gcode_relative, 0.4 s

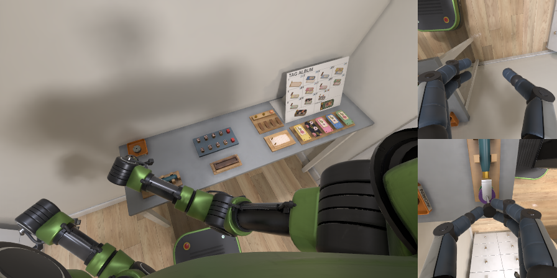R 423 216 146, -5 0 -100, -98 -19 5, 11, tips 0 -14 144, 12 14 146, -12 15 146. L 291 504 143, 0 0 -100, 14 99 0, 50, tips 0 34 145, 12 -33 147, -12 -33 147. Base. Camera 99 -13 922, 50 -12 -86, -22 -98 0

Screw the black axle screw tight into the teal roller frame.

T1 G91 G1 X-0.6 Y-0.6 Z-10.3 A0.0 B0.0 C0.0 S0.0
T2 G91 G1 X0.0 Y0.0 Z0.0 A0.0 B0.0 C0.0 S50.0
